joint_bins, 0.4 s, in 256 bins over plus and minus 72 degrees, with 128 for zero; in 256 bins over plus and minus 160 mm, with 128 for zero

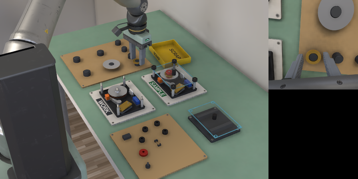R joints 41 54 -24 84 27 48 4, 371 -502 833, 0 0 -100, 98 20 0, 43. Torso joints 528. Base. Camera -770 94 1657, 71 -36 -60, -46 -89 -2

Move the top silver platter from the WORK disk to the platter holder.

124 110 125 150 125 125 125 99 128 128 128 128
